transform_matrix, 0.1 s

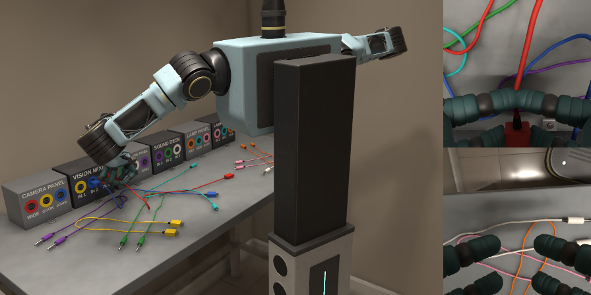R 332 -368 140, 0 0 -100, -26 97 0, 24, tips 19 -20 109, 19 20 109, -19 20 109, -19 -20 109. L 452 324 56, 0 0 -100, -31 95 0, 0, tips 19 5 107, 19 -5 108, -19 -14 108, -19 15 108. Base. Camera -845 714 641, 81 -49 -33, -53 -85 -4
right matrix: -0.966 -0.257 -0.001 0.332 -0.257 0.966 0.001 -0.368 0.001 0.002 -1.000 0.140; gripper: 0.024; thumb: 0.019 -0.020 0.109; index: 0.019 0.020 0.109; middle: -0.019 0.020 0.109; ring: -0.019 -0.020 0.109
left matrix: -0.951 -0.309 0.000 0.452 -0.309 0.951 0.000 0.324 0.000 0.000 -1.000 0.056; gripper: 0.000; thumb: 0.019 0.005 0.107; index: 0.019 -0.005 0.108; middle: -0.019 -0.014 0.108; ring: -0.019 0.015 0.108
base: 0.000 0.000 0.000

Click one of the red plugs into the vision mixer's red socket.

right matrix: -0.966 -0.257 -0.002 0.332 -0.257 0.966 0.001 -0.368 0.002 0.002 -1.000 0.140
left matrix: -0.954 -0.301 0.005 0.458 -0.301 0.954 0.007 0.326 -0.006 0.005 -1.000 0.056; thumb: 0.019 -0.009 0.094; index: 0.019 0.015 0.085; middle: -0.019 0.008 0.085; ring: -0.019 -0.007 0.087
